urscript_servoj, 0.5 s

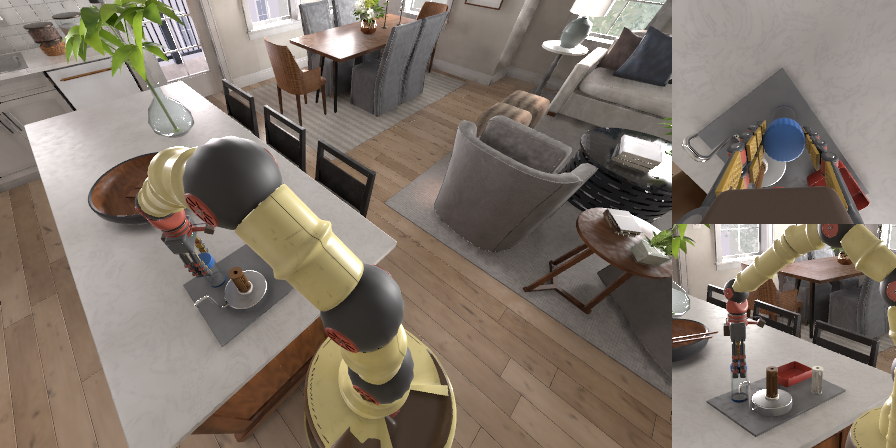R joints -11 16 28 85 0 51 -42, 621 118 129, 1 0 -100, 80 -59 1, 56. Torso joints 266. Camera 31 137 837, 43 -47 -77, -73 -68 0
servoj([-0.1957, 0.2721, 0.4813, 1.4798, -0.0018, 0.8967, -0.7368])
rq_move(146)
set_torso([0.266])

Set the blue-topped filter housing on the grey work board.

servoj([-0.1972, 0.2750, 0.4806, 1.4777, -0.0042, 0.9002, -0.7346])
rq_move(121)
